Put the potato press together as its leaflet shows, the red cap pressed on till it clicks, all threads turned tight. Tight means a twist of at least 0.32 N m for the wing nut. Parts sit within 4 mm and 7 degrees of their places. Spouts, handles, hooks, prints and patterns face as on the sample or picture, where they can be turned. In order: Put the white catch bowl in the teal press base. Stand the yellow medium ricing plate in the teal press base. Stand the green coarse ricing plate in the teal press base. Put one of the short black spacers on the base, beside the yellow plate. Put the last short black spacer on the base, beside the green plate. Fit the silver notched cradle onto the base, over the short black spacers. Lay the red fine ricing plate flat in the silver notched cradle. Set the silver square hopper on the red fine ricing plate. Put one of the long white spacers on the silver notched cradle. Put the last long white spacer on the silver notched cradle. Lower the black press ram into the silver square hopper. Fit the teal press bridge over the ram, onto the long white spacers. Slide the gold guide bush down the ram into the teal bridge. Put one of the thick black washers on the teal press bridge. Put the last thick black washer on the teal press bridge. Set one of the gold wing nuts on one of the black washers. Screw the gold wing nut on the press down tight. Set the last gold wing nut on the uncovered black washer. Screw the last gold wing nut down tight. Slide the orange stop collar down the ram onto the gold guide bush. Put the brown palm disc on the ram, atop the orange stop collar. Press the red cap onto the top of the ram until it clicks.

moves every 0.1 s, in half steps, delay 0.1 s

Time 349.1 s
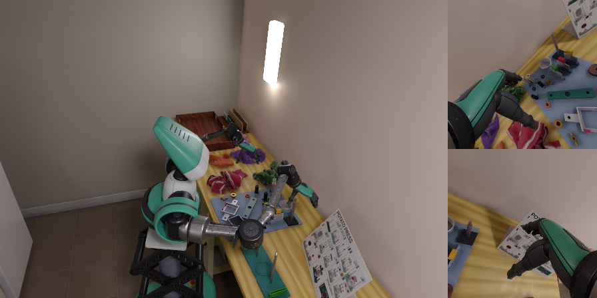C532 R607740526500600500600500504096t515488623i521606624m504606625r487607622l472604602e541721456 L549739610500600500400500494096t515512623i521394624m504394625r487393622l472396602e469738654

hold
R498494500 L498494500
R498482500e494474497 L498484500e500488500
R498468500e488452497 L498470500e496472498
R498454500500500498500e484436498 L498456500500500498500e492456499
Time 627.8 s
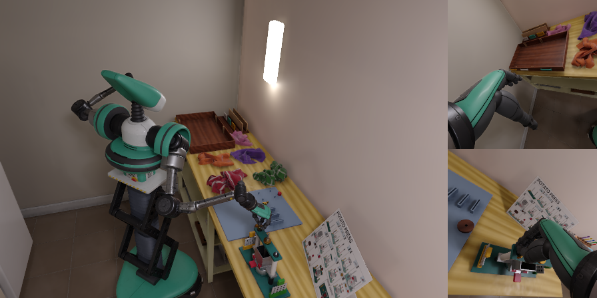C532 R558754505501600501600499505000t515543622i522549625m502554628r487547622l473549609e454734504 L387701710500600500451500413096t515512623i521394624m504394625r487393622l472396602e304693661

R497506494500542500500
R497506494500542502500
R496506496502542502500
R496506496502542502500t503519491
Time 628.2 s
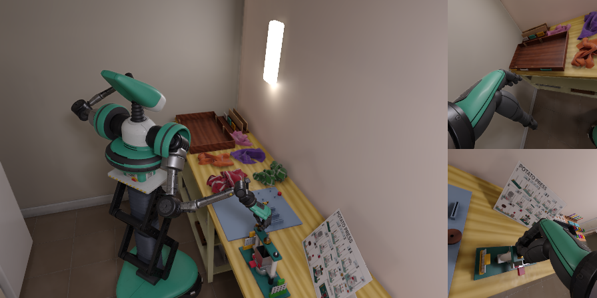C532 R559754505502600501597498476000t515543622i522549625m502554627r487547622l473549609e455736507 L387701710500600500451500413096t515512623i521394624m504394625r487393622l472396602e304693661

R496506496500542502500
R496506498500542502500
R496506498502542502500
R496506498502542502500
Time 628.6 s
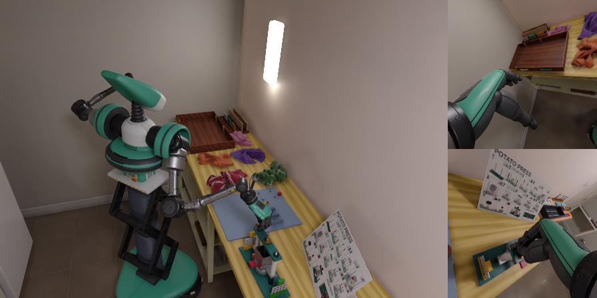C532 R560754504502600501587498452000t515543622i522549625m502554627r487547622l473549609e458738509 L387701710500600500451500413096t515512623i521394624m504394625r487393622l472396602e304693661

R496506498502542502500r501497498
R496506500502542502500e525504509
R496506500502542502500
R496506502500542502500
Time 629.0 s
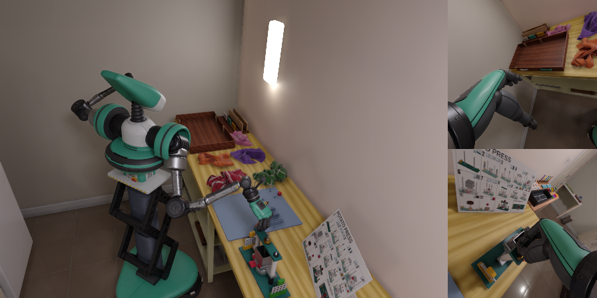C532 R561754503502600501569499428000t515543622i522549625m502553627r488546621l473549609e463740511 L387701709500600500451500413096t515512623i521394624m504394625r487393622l472396602e304693661

R496506502500542502500
R496506504502542502500
R496506504502542502500
R498508504502542502500e533500512
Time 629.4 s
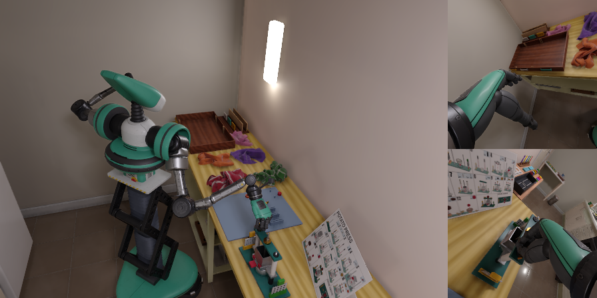C532 R561754501502600500542499409000t515543621i522549625m502553627r488546621l473549609e472741514 L387701709500600500451500413096t515512623i521394624m504394625r487393622l472396602e304693661

R498508504502542502500e533498512
R497506506502534502500
R497508508502524502500
R497508508502520502500
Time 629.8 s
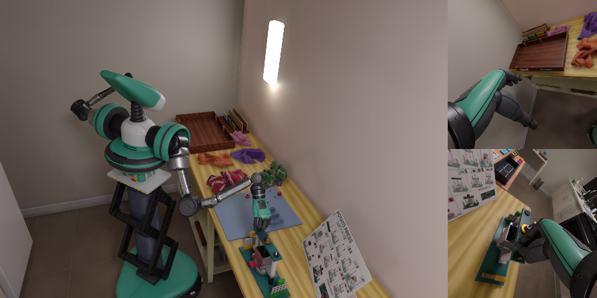C532 R561754500502600499520499402000t515543621i522549625m502553627r488546621l473549609e477740515 L386701709500600501451500413096t515512623i521394624m504394625r487393622l472396602e304692661

R501506508502518500500e522522539
R499508508502518500500e533550598
R497510512502512502500e529546600
Re514520554
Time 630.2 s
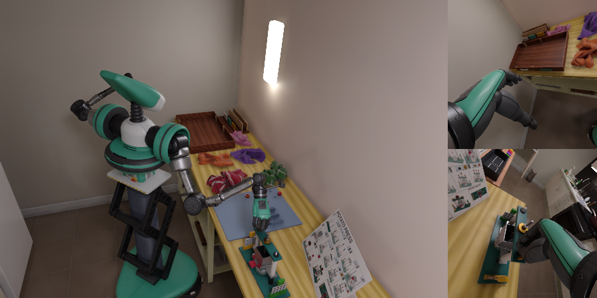C532 R561753500502600500508499400000t515544621i522549625m502553627r488546621l473549609e483747530 L386701709500600501451501413096t515512623i521394624m504394625r487393622l472396602e304692661

hold
hold
R499508508502516502500e519504526
R501508506504532504500e543506563
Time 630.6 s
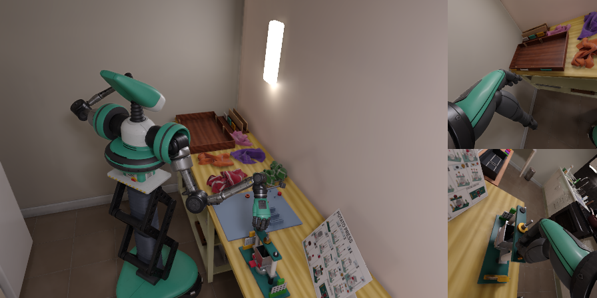C532 R561753500502600499503499400000t515544621i522549625m502553627r488546621l473549609e485747533 L386701709500600501451501413096t515512623i521394624m504394625r487393622l472396602e304692661

R503508508504538504500e555500583
R503508510504536504500e550492574
R503508510502524502500e531492546
hold
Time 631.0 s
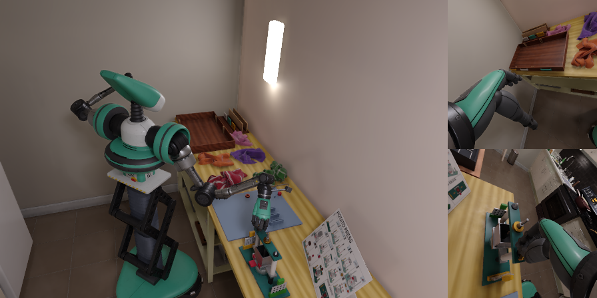C532 R561753499500600500480500402000t515544621i522549625m502552627r487547621l473549609e495746546 L386701709500600500451500413096t515512623i521394624m504394625r487393622l472396602e304692661

hold
hold
R503504512502486502500r501497499e496506514
R504502515502472502500t503510496i498491496m502495496r500503500l498505501e491512525
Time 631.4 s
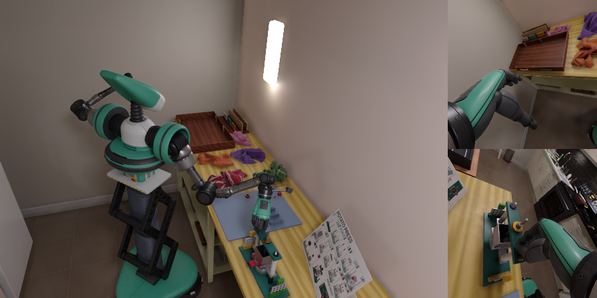C532 R561753499500600500483500401000t514544621i522549625m502552627r487547621l473549609e495747547 L386701709500600501451501413096t515512623i521394624m504394625r487393622l472396602e304692661

R504500515502466500500t501494501i499507500m502507498r499512501l498513501e489512529
R503496512502468500500t501483503i500516501m501516501r499520501l499519500e489510527
R501496508500478500500t500482503i501517500m500511500r500518500e494506517
Ri500513500m500511499r500513500l501507499
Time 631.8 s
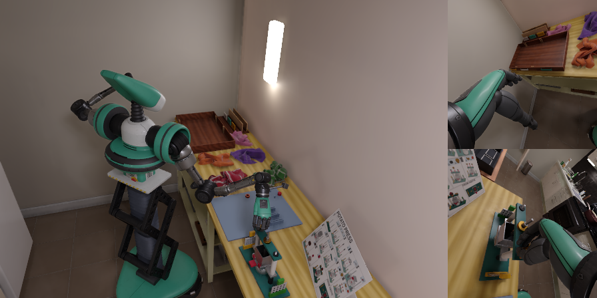C532 R562752502500600501505501400019t515530624i522563626m504565627r486565622l471567610e493749552 L386701710500600500451500413096t515512623i521394624m504394625r487393622l472396602e304692661

Rm500504499r501508499l501504499
Rr502505499
Ri499500500m500499500r501501500
Rr500497500
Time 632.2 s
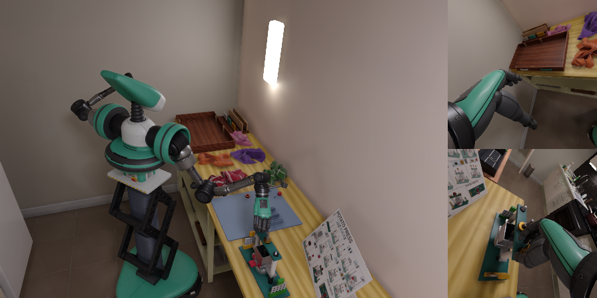C532 R562753501500600501505501400029t515525624i521569625m504569625r488572621l472570609e493749552 L387701709500600500451500413096t515512623i521394624m504394625r487393622l472396602e304692661

R500496502
R500476500500498500500e513492510
R498460500500494500500e522488521
R498468504500482500500e513494528
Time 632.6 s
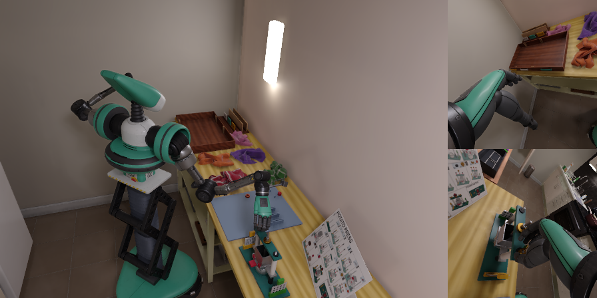C532 R562749501500600501506501400028t515525624i521568625m504568625r488569621l472571609e494748553 L386701710500600500451500413096t515512623i521394624m504394625r487393622l472396602e304692661

R497488506500470500500e497504528
R497498506500464500500e486510518
R495500506500464498500
R496500504500464498500
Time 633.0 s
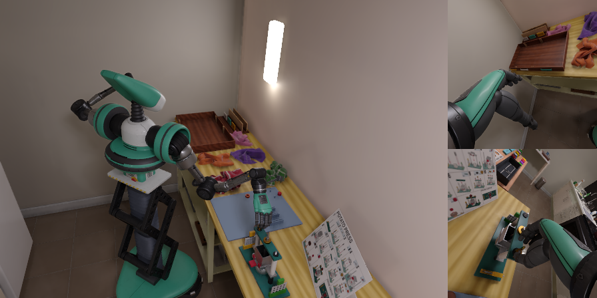C532 R562746502500600501528501404028t515525624i521568625m504568625r488569621l472571609e494748558 L387701710500600500451500413096t515512623i521394624m504394625r487393622l472396602e304692661

R496500504500464500500
R497500506500464500500
R497500506500464498500
R495500506500464498500
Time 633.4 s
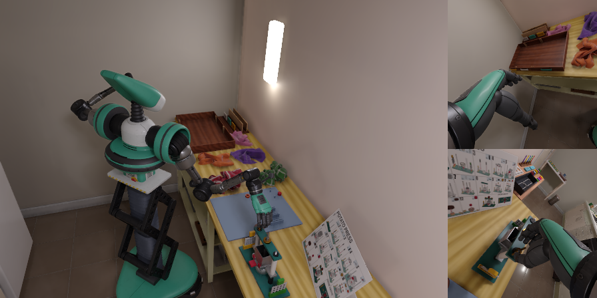C532 R561747504501600501556500417028t515525624i521568625m504568625r488569621l472571609e489751557 L386701710500600500451500413096t515512623i521394624m504394625r487393622l472396602e304692661

R496500504500464500500
R496500504500464500500
R496500502500464500500
R496500502500464500500
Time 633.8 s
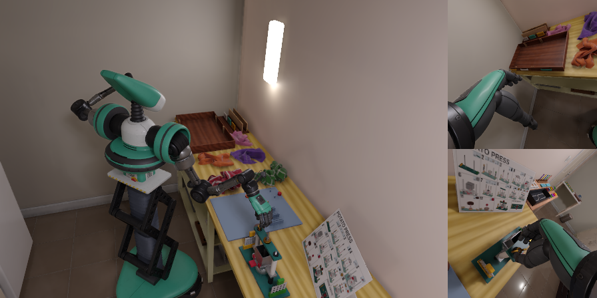C532 R560747504501600501576500435028t515525624i521568625m504568625r488569621l472571609e487752555 L386701710500600500451500413096t515512623i521394624m504394625r487393622l472396602e304692661

R498498502502464500500
R498498502502464500500e493502477
R498498502500464500500e486502468
R496500502500464500500
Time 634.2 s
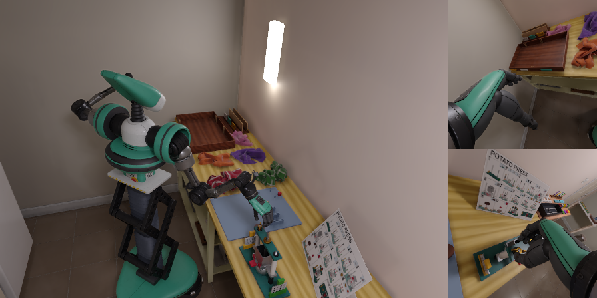C532 R559747505501600501589500455028t515525624i521568625m504568625r488569621l472571609e486752552 L387701710500600500451500413096t515512623i521394624m504394625r487393622l472396602e304692661

R496500502500466498500
R496508502500468498500
R498516502500472500500
R498526500502482502500
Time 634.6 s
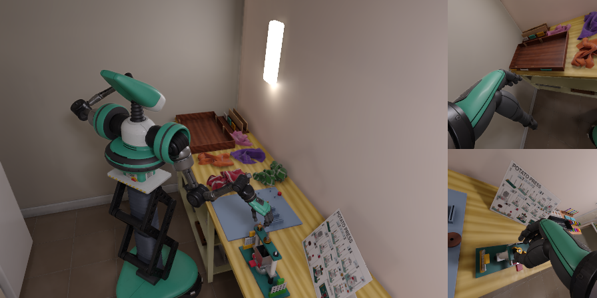C532 R558748505501600501598499478028t515525624i521568625m504568625r488569621l472571609e483753548 L386701710500600500451500413096t515512623i521394624m504394625r487393622l472396602e304692661

R498532500
R500522500500500500500
hold
R500500500
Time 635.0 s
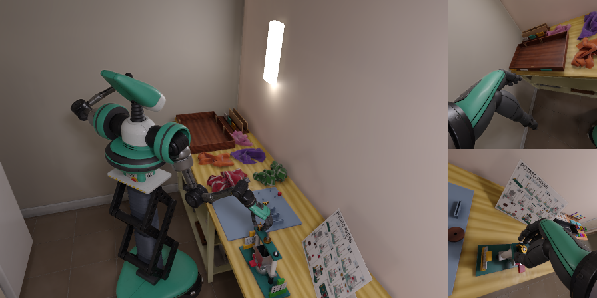C532 R558753505501600501599499484028t515525624i521568625m504568625r488569621l472571609e481753548 L386701710500600500451500413096t515512623i521394624m504394625r487393622l472396602e304692661

hold
Rt500503500i500497500m500497500r500498501l500497500
Rt500505500i500495500m500495500r500496501l500495500
Rt500505500i500495500m500495500r500496500l500495500
Rt500505500i500494500m500495500r500494500l501495500
